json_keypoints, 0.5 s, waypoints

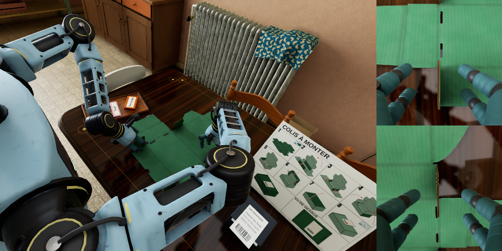R 579 -120 81, 0 0 -100, -1 -100 0, 50, tips 19 -31 131, 19 35 131, -19 40 131, -19 -38 131. L 375 112 62, 57 0 -82, -1 -100 0, 56, tips 19 31 131, 19 -41 131, -19 -40 131, -19 38 131. Base. Camera 125 -350 715, 53 44 -72, 73 -67 13
{"right": {"points": [579.5, -120.0, 201.2, 579.6, -84.7, 81.2, 578.9, -154.9, 81.2], "thumb": [18.6, -31.0, 131.1], "index": [18.6, 35.4, 131.2], "middle": [-18.6, 40.1, 131.4], "ring": [-18.6, -37.7, 131.3]}, "left": {"points": [306.9, 111.8, 160.7, 374.7, 73.5, 61.8, 375.5, 149.5, 62.2], "thumb": [18.5, 30.9, 131.1], "index": [18.6, -41.3, 131.5], "middle": [-18.6, -40.5, 131.4], "ring": [-18.6, 38.4, 131.3]}, "base": [0.0, 0.0, 0.000]}

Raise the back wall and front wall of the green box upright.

{"right": {"points": [579.2, -119.9, 181.2, 579.5, -93.7, 61.2, 579.0, -146.0, 61.2], "thumb": [18.6, -21.4, 131.2], "index": [18.6, 26.3, 131.3], "middle": [-18.6, 31.1, 131.4], "ring": [-18.6, -28.6, 131.3]}, "left": {"points": [298.3, 112.5, 138.2, 374.8, 82.0, 46.1, 375.4, 141.0, 45.9], "thumb": [18.5, 21.3, 131.1], "index": [18.6, -33.1, 131.5], "middle": [-18.6, -32.1, 131.4], "ring": [-18.6, 29.3, 131.3]}, "base": [-0.2, -0.1, 0.000]}
